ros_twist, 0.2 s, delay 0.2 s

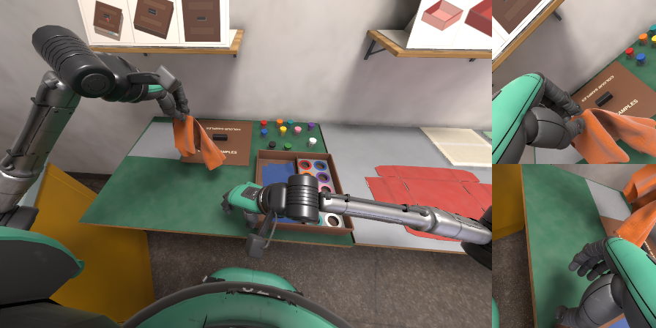R 278 59 129, -8 10 -99, 51 86 5, 50, tips 15 14 124, 21 79 125, 4 79 125, -12 80 122, -28 82 109. L 452 228 308, 18 -2 -98, -98 6 -18, 0, tips 18 -45 122, 22 -57 127, 4 -50 123, -13 -47 121, -27 -49 110. Base. Head 8 46. Camera 120 11 560, 62 10 -78, 14 -99 -1

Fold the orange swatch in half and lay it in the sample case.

right_twist: {linear: {x: 0.042, y: 0.005, z: 0.019}, angular: {x: 0.33, y: 0.30, z: -0.15}}
right_gripper: {position: 0.051}
right_thumb: {thumb_x: 0.000, thumb_y: 0.000, thumb_z: 0.000}
right_index: {index_x: 0.000, index_y: 0.000, index_z: 0.000}
right_middle: {middle_x: 0.000, middle_y: 0.000, middle_z: 0.000}
right_ring: {ring_x: 0.000, ring_y: 0.000, ring_z: 0.000}
right_little: {little_x: 0.000, little_y: 0.000, little_z: 0.000}
left_twist: {linear: {x: -0.008, y: -0.003, z: 0.021}, angular: {x: -0.03, y: 0.01, z: -0.43}}
left_gripper: {position: 0.000}
left_thumb: {thumb_x: 0.000, thumb_y: 0.000, thumb_z: 0.000}
left_index: {index_x: 0.000, index_y: 0.000, index_z: 0.000}
left_middle: {middle_x: 0.000, middle_y: 0.000, middle_z: 0.000}
left_ring: {ring_x: 0.000, ring_y: 0.000, ring_z: 0.000}
left_little: {little_x: 0.000, little_y: 0.000, little_z: 0.000}
cmd_vel: {linear: {x: 0.000, y: 0.000}, angular: {z: 0.00}}
head: {pan: 0.00, tilt: 0.00}
